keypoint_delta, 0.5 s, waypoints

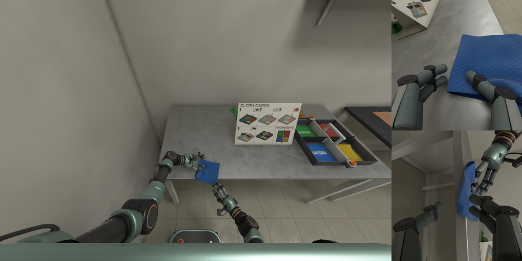R 113 797 250, -53 27 80, -1 -95 31, 42, tips 0 -31 146, 12 29 147, -12 29 147. L 43 771 408, 80 56 23, 1 37 -93, 31, tips 0 24 145, 12 -24 146, -12 -24 147. Base. Head 0 49. Camera 1595, 0 75 66, 100 0 0

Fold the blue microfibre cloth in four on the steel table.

R491503545499498500500498499t500500500i500500500m500500500 L500502499500502496500498506t500504501i500500500m500500500 B500500500
